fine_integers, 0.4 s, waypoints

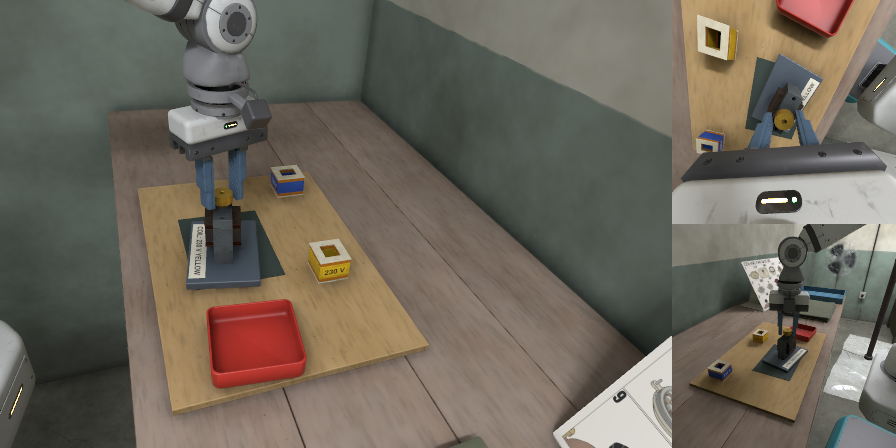R 422 255 954, 1 0 -100, -84 -55 -1, 33. Camera 438 -328 1305, 20 81 -56, 98 -17 10
42199,25529,95387,-27605,14871,-84,3257

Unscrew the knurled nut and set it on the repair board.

42207,25535,95368,-18351,25418,-57,3257
